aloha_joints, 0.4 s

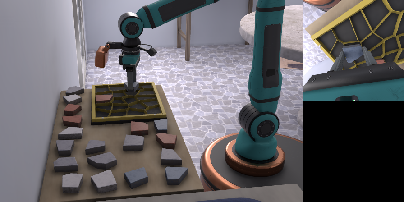R joints -10 -3 114 0 69 19, 597 93 861, 0 0 -100, 15 99 0, 53. Camera 548 1505 1423, -2 -91 -41, -100 2 -1
[-0.172, -0.055, 1.983, 0.001, 1.211, 0.323, 0.48]

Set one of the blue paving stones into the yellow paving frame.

[-0.173, -0.048, 2.005, 0.001, 1.182, 0.324, 0.45]
